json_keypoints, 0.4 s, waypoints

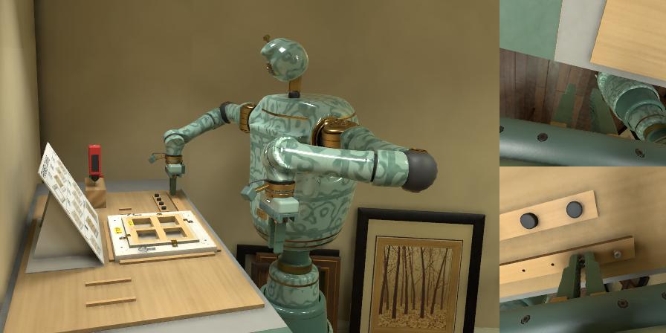R 263 -501 919, 0 0 -100, -18 -98 0, 8. L 358 391 1045, 0 0 -100, -16 -99 0, 21. Base. Camera 925 1208 1450, -50 -84 -22, -86 50 5
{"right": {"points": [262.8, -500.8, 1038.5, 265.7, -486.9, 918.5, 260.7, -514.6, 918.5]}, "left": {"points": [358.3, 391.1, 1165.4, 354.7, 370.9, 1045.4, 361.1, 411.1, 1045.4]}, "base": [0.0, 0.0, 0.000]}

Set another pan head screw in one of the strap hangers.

{"right": {"points": [262.5, -500.6, 1044.5, 265.0, -490.9, 924.5, 261.4, -510.6, 924.5]}, "left": {"points": [359.1, 390.6, 1165.1, 354.7, 370.5, 1045.1, 361.1, 410.7, 1045.0]}, "base": [0.1, 0.1, 0.001]}
